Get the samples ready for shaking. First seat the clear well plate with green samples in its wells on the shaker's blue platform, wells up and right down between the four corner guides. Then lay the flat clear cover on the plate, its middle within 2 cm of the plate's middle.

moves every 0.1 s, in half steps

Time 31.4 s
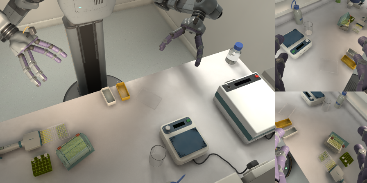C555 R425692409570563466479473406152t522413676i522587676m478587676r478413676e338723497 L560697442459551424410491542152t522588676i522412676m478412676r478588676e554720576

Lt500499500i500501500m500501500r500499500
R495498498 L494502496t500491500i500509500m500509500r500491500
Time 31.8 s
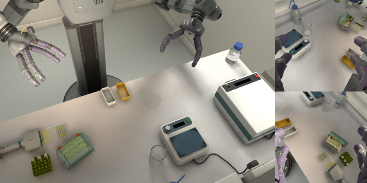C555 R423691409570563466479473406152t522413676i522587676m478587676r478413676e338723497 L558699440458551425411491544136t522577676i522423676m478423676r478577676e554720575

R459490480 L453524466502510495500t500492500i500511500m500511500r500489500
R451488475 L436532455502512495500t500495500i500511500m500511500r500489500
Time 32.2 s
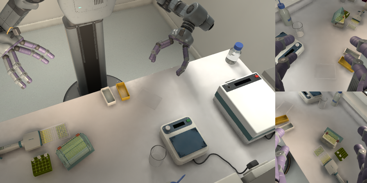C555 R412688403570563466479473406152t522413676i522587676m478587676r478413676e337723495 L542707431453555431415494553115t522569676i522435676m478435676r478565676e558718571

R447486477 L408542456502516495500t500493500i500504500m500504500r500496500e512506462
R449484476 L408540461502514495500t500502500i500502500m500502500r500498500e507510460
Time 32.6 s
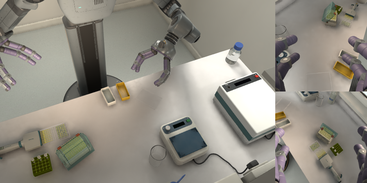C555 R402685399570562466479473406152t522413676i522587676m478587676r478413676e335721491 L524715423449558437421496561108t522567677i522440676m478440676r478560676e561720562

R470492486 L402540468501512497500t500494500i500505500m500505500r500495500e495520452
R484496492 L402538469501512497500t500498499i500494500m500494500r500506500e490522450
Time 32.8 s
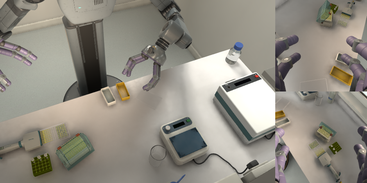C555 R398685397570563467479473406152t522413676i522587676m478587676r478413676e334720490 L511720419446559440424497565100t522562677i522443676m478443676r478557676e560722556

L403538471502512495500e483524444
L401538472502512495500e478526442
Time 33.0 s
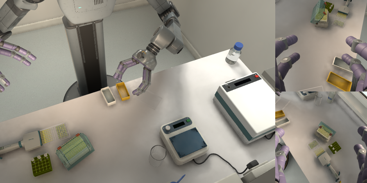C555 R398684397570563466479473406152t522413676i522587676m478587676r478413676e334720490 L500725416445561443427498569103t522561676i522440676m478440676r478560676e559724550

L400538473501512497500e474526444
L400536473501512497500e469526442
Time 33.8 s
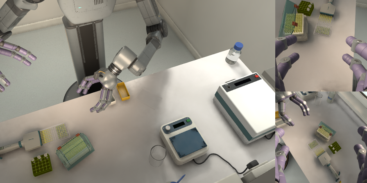C555 R398684397570563466479473406152t522413676i522587676m478587676r478413676e334720490 L456742403439566456441499581103t522561676i522439676m478439676r478561676e542734523

L406538462501512497500e447508436
L408538456501510497500e444504435
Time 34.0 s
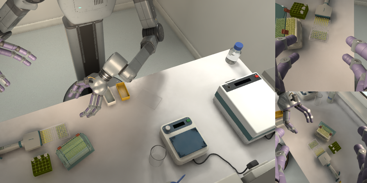C555 R398685397570563466479473406152t522413676i522587676m478587676r478413676e334720490 L446746399438567459445499583103t522561676i522439676m478439676r478561676e536735516

L409538454502510495500e441496432
L411540449502512495500e438490431
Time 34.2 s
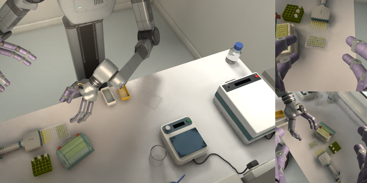C555 R398684397570563466479473406152t522413676i522587676m478587676r478413676e334720490 L438750395438568462447500585103t522561676i522439676m478439676r478561676e530735509

L413540443500514496500e436486429
L418540439500514496500e434480426
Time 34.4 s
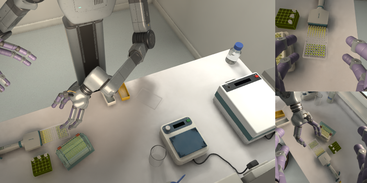C555 R398684397570563466479473406152t522413676i522587676m478587676r478413676e334720490 L428754389437570466452500588103t522561676i522439676m478439676r478561676e523733501

L423542435502514495500e431470425
L437546438501510497500e434468437
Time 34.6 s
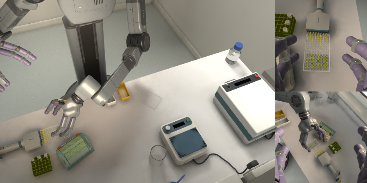C555 R398684397570563466479473406152t522413676i522587676m478587676r478413676e334720490 L418760381437572471458500591103t522561676i522439676m478439676r478561676e515730492

L451552451500504500500e445476458
L469546468500502500500e459486476
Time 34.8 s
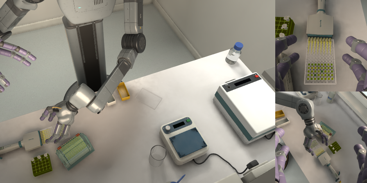C555 R398685396570563466479473406152t522413676i522587676m478587676r478413676e334720490 L413766376436572473460499592103t522561676i522439676m478439676r478561676e509726487

L484532483
L494516492
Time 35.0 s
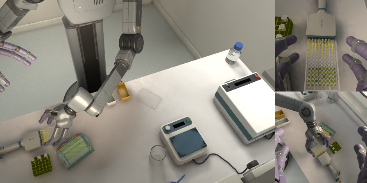C555 R398685397570563466479473406152t522413676i522587676m478587676r478413676e334720490 L411769374436572473460499592103t522561676i522439676m478439676r478561676e506726485

L498506496
hold
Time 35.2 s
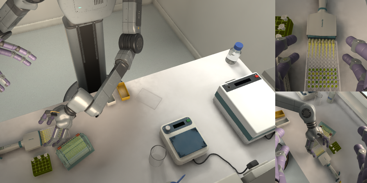C555 R398684397570563466479473406152t522413676i522587676m478587676r478413676e334720490 L411770374436572473460500592103t522561676i522439676m478439676r478561676e505725485

hold
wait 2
L506500504500498500500
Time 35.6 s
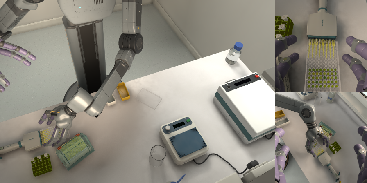C555 R398685397570563466479473406152t522413676i522587676m478587676r478413676e334720490 L411770374436572472460500592103t522561676i522439676m478439676r478561676e505726485

L510502509t500498500
L512510512500498500500i500501500m500501500r500499500
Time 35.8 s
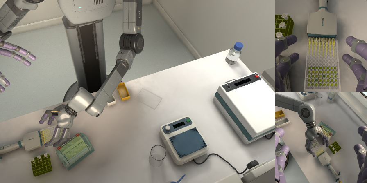C555 R398685397570563466479473406152t522413676i522587676m478587676r478413676e334720490 L412770375437572472459500591103t522561676i522439676m478439676r478561676e507726486

L512518512
L508520508
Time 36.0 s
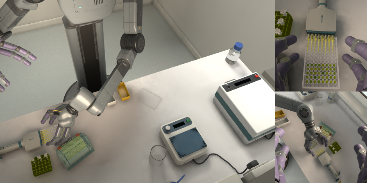C555 R398684397570563466479473406152t522413676i522587676m478587676r478413676e334720490 L414772376437572471459500591101t522560676i522439676m478439676r478561676e508727488

L503514503
L500508500
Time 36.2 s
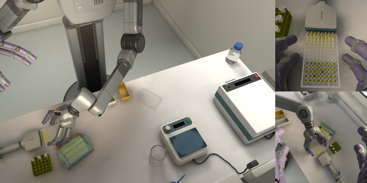C555 R398684397570563466479473406152t522413676i522587676m478587676r478413676e334720490 L414773376437572471458500591101t522559676i522440676m478440676r478560676e508728488

hold
R500500500 Lm500501500r500499500
Lt500497500i500503500m500504500r500496500
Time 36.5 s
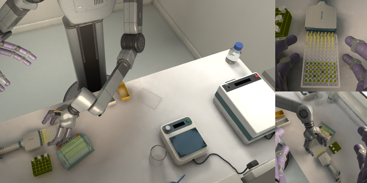C555 R398684397570563466479473406152t522413676i522587676m478587676r478413676e334720490 L414773376437572471458500591101t522559676i522440676m478440676r478560676e508728488

Lt500489500i500511500m500512500r500489500
Li500511500r500488500
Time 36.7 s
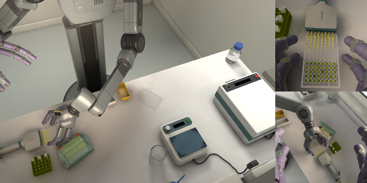C555 R398684397570563466479473406152t522413676i522587676m478587676r478413676e334720490 L414773376437572471458500591098t522558676i522441676m478440676r478560676e508728488

Lt500492500i500511500m500512500r500488500
Li500505500m500510500r500490500
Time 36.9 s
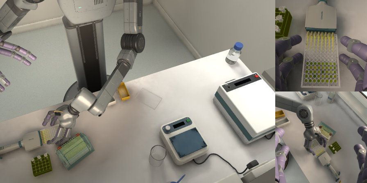C555 R398684397570563466479473406152t522413676i522587676m478587676r478413676e334720490 L414773376437572471458500591079t522549676i522451676m478449676r478551676e508728488

Lt500497500i500505500m500505500r500495500
Lt500496500i500504500m500499500r500501500
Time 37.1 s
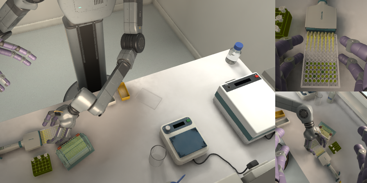C555 R398684397570563466479473406152t522413676i522587676m478587676r478413676e334720490 L414773376437572471458500591075t522547676i522453676m478451676r478550676e508728488

Lt500498500i500504500m500505500r500495500
Lt500495499i500509498m500510499r500489499
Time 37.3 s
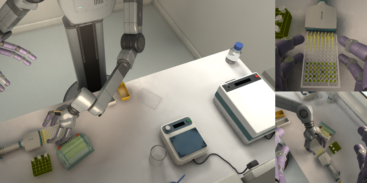C555 R398684397570563466479473406152t522413676i522587676m478587676r478413676e334720490 L414773376437572471458500591071t522545676i522456676m478450676r478550676e508728488

Lt500492498i500514497m500517498r500483498
Lt500492499m500517498r500483498
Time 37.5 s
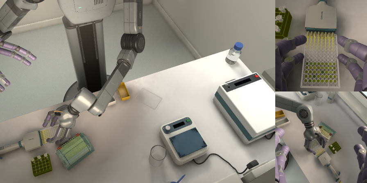C555 R398684397570563466479473406152t522413676i522587676m478587676r478413676e334720490 L414773376437572471458500591060t522541675i522463675m478451676r478549676e508728488

Lt500502501i500494501m500505500r500495500
L502506504m500506500r500494500
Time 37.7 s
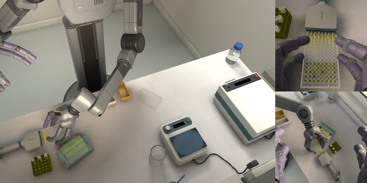C555 R398684397570563466479473406152t522413676i522587676m478587676r478413676e334720490 L414773376437572471458500591053t522538675i522466674m478451676r478548676e508728488

L506506508t500505501m500507500r500493500
L515506515m500509500r500492500
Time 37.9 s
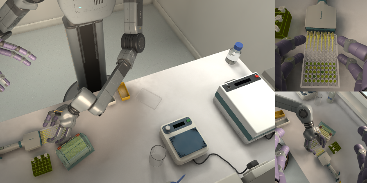C555 R398684397570563466479473406152t522413676i522587676m478587676r478413676e334720490 L414773377437572471458500591066t522543676i522458676m478451676r478548676e508728489

L530506529m500510500r500491500
L541506541m500511500r500490500e535524542
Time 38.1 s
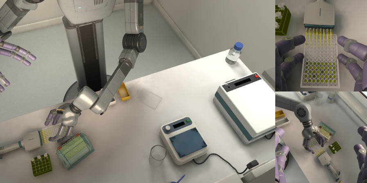C555 R397685397570563466479473406152t522413676i522587676m478587676r478413676e334720490 L416773379437572471458500591067t522543676i522457676m478451676r478548676e511730491

L546506548m500512499r500489500e538524549
L547506550m500513499r500489499e543520549
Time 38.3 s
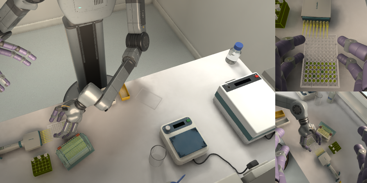C555 R398684397570563466479473406152t522413676i522587676m478587676r478413676e334720490 L422773385437571471458500591067t522543676i522457676m478451676r478548676e515732497

L546506548m500514499r500488499e542516548
L545506544m500515499r500487499e538514545
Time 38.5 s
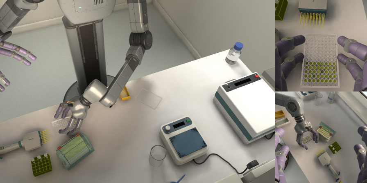C555 R398684397570563466479473406152t522413676i522587676m478587676r478413676e334720490 L427773390437572471458500591067t522543676i522457676m478451676r478548676e520734502

L534506534m500516498r500486499
L522506521t500506500i500494500m500511499r500491499
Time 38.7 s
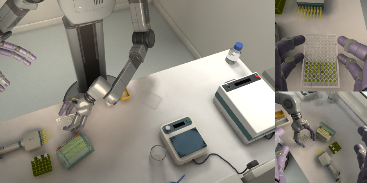C555 R398684397570563466479473406152t522413676i522587676m478587676r478413676e334720490 L430773393436571471458500591067t522543676i522457676m478451676r478548676e523735505

L511506511t500514500i500485500m500502500r500501500
L504506505t500517500i500482500m500495500r500507500
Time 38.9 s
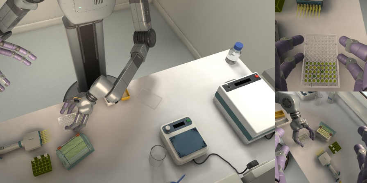C555 R398684397570563466479473406152t522413676i522587676m478587676r478413676e334720490 L432773395436571471458500591074t522547676i522454676m478451676r478548676e524735507

Li500487500m500493500r500509500
Lm500491500r500510500
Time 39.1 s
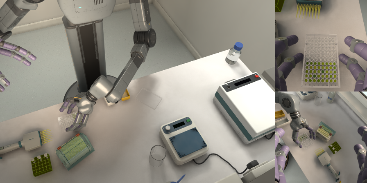C555 R398684397570563466479473406152t522413676i522587676m478587676r478413676e334720490 L432773395436572471458500591101t522560676i522440676m478449676r478552676e525735507

Lm500490500r500510500
Lm500490500r500509500
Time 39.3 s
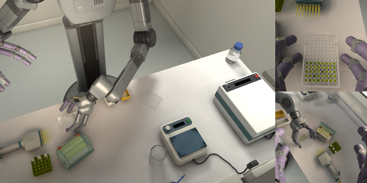C555 R398684397570563466479473406152t522413676i522587676m478587676r478413676e334720490 L432773395437572471459500591103t522561676i522439676m478444676r478558676e525735507

Lm500492499
Lm500493499r500505499
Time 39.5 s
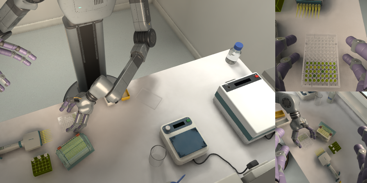C555 R398684397570563466479473406152t522413676i522587676m478587676r478413676e334720490 L432773395437572471459500591104t522561676i522439676m478439676r478562676e525735507

hold
hold
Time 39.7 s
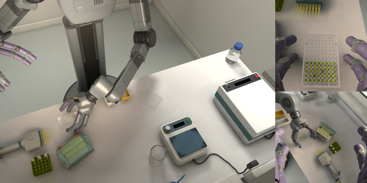C555 R398684397570563466479473406152t522413676i522587676m478587676r478413676e334720490 L432773395437572471459500591104t522561676i522439676m478437676r478564676e525735507

hold
Lm500499500r500501500
Lr500499500
Lm500500501
Lr500498500
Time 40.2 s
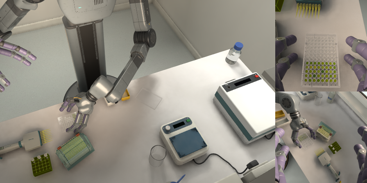C555 R398684397570563466479473406152t522413676i522587676m478587676r478413676e334720490 L432773395437572471459500591104t522561676i522439676m478436676r478564675e525735507

L503494501m500501501
L505482502t500505500i500495500m500496500r500503501
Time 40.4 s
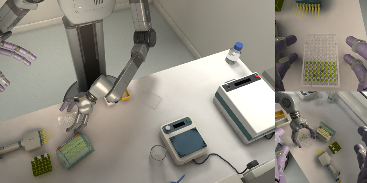C555 R398684397570563466479473406152t522413676i522587676m478587676r478413676e334720490 L432773395437572471459500591104t522561676i522439676m478436676r478563675e525735507

L510462504500496500500t500514500i500486500m500488500r500512501
L511452506500490500500t500518500i500479500m500481499r500520500
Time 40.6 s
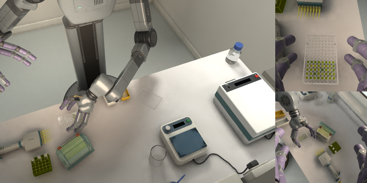C555 R398685396570563466479473406152t522413676i522587676m478587676r478413676e334720490 L433769395437572470457500590115t522567676i522433676m478432676r478568676e526735507

L508466508500480500500t500516500i500483500m500484500e503506518
L500486506500472500500t500507500
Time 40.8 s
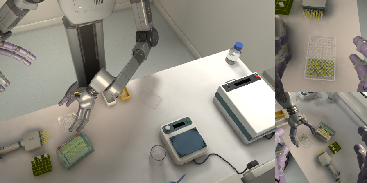C555 R398684397570563466479473406152t522413676i522587676m478587676r478413676e334720490 L434765396439572466451500587142t522580676i522419676m478419676r478581676e527735509

L496496506500468500500t500504500
L497496503500466500500
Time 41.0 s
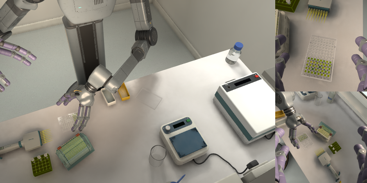C555 R398684397570563466479473406152t522413676i522587676m478587676r478413676e334720490 L434764396444572459441500581147t522582676i522416676m478416676r478583676e526737512

L498496505500464500500
L498496505500464500500e475516528
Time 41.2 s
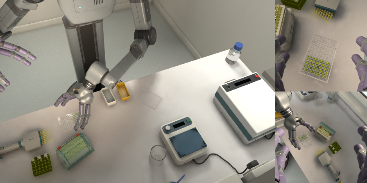C555 R398684397570563466479473406152t522413676i522587676m478587676r478413676e334720490 L434764396450572452430500572149t522584676i522416676m478416676r478584676e525738515

L496494506500466500500
L495496504500468500500
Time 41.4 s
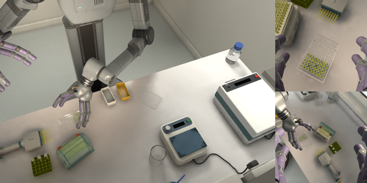C555 R398684397570563466479473406152t522413676i522587676m478587676r478413676e334720490 L434763397457572446421499562149t522584676i522416676m478416676r478584676e522740518

L497496503499472498500
L496494502499478498500e491500499
